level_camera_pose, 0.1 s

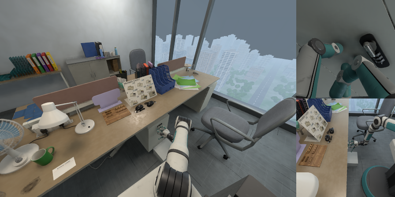R 131 1000 729, -60 28 75, 78 1 62, 28, tips 0 -21 146, -20 7 93, 13 18 145, -13 18 147, -117 -38 125. Base. Camera 1551, 0 60 80, 100 0 0
R533750432440528575578501562028t500500500i500500500m500500500r500500500l500500500 B500500500

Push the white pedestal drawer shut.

R533750432440527575577497563028m503498502l499500500
